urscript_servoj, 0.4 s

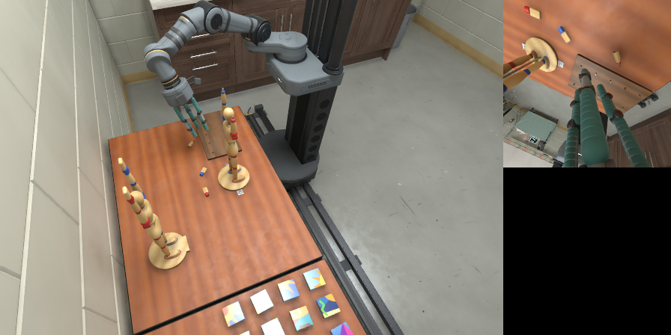R joints 24 -50 54 58 -5 91 -72, 560 226 122, -26 28 -92, 85 -39 -36, 43. Torso joints 691. Base. Camera 666 1048 920, -23 -56 -79, -93 37 0
servoj([0.4221, -0.8670, 0.9431, 1.0082, -0.0891, 1.5945, -1.2583])
rq_move(169)
set_torso([0.691])
set_base([0.000, 0.000, 0.0000])

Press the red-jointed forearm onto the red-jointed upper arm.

servoj([0.4859, -1.0291, 0.9528, 1.1232, -0.2815, 1.2511, -0.6554])
